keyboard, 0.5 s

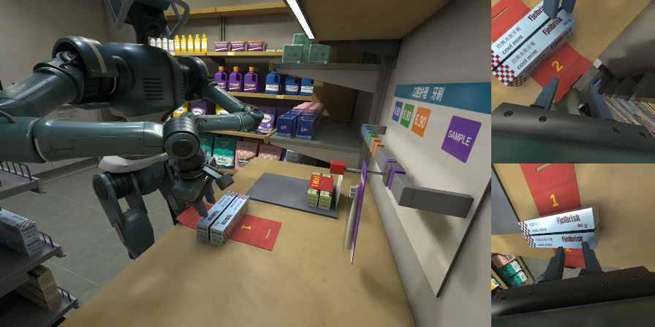R -84 289 474, 14 91 39, -32 41 -85, 31. L -152 306 588, 14 84 -52, -98 5 -19, 52. Base. Camera 372, 1 34 94, 100 -4 0

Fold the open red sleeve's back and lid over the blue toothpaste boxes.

R> d98 f13 s41 k14 e14 j8 z62 L> d26 f14 s23 k6 q45 l3 z33
